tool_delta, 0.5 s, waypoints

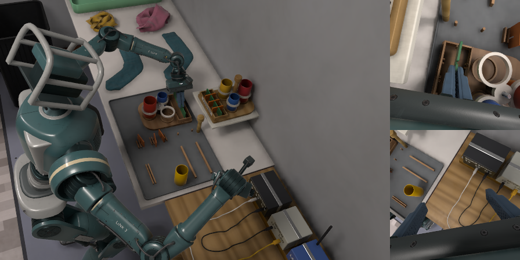R 249 1089 650, 19 86 47, 92 1 -40, 110. L 84 1303 1190, 17 88 -44, -93 0 -36, 3. Base. Camera 1369, 9 78 62, 99 -11 0

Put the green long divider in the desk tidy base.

L495500509500500500501 B500500500
